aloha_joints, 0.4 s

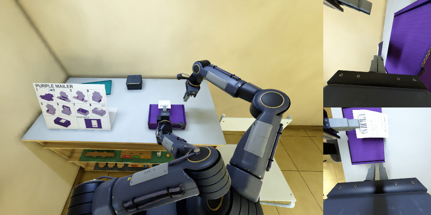R joints 22 59 56 68 -54 80 -58, 592 -150 169, 0 21 -98, 100 -2 0, 11. L joints -79 88 -51 114 47 -43 -66, 541 -21 139, 99 0 -17, -17 0 -99, 0. Torso joints 572. Base. Head 0 50. Camera 50 -2 741, 64 0 -77, 0 -100 0
[-1.374, 1.540, -0.883, 1.984, 0.815, -0.748, -1.146, 0.00, 0.389, 1.029, 0.978, 1.181, -0.944, 1.389, -1.005, 0.10, 0.572, 0.000, 0.000, 0.000, -0.001, 0.879]

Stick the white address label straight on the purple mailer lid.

[-1.538, 1.552, -0.845, 1.992, 1.019, -0.663, -1.262, 0.00, 0.387, 1.031, 0.977, 1.178, -0.945, 1.389, -1.005, 0.10, 0.572, 0.000, 0.000, 0.000, 0.000, 0.879]
